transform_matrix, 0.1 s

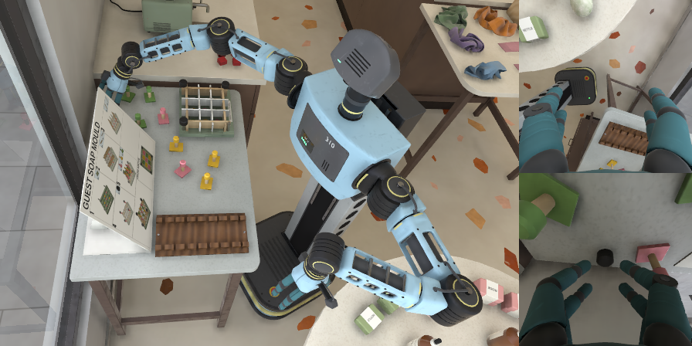R 543 -633 914, 49 -12 -87, 24 97 0, 38, tips 19 -27 131, 19 27 131, -19 27 131, -19 -27 131. L 345 296 1050, 0 0 -100, 100 -5 0, 112, tips 19 66 131, 19 -66 131, -19 -66 131, -19 66 131. Base. Camera 746 455 2031, -40 -42 -81, -85 51 16
right matrix: -0.840 0.242 0.485 0.543 0.211 0.970 -0.118 -0.633 -0.500 0.003 -0.866 0.914; gripper: 0.038; thumb: 0.019 -0.027 0.131; index: 0.019 0.027 0.131; middle: -0.019 0.027 0.131; ring: -0.019 -0.027 0.131
left matrix: 0.054 0.999 0.003 0.345 0.999 -0.054 0.002 0.296 0.002 0.003 -1.000 1.050; gripper: 0.112; thumb: 0.019 0.066 0.131; index: 0.019 -0.066 0.131; middle: -0.019 -0.066 0.131; ring: -0.019 0.066 0.131
base: 0.000 0.000 0.000

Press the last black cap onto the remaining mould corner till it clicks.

right matrix: -0.839 0.244 0.486 0.558 0.211 0.970 -0.122 -0.637 -0.501 0.000 -0.865 0.895; middle: -0.019 0.028 0.131; ring: -0.019 -0.028 0.131
left matrix: 0.054 0.999 0.002 0.345 0.999 -0.054 0.000 0.296 0.000 0.002 -1.000 1.050
base: 0.000 0.000 0.001
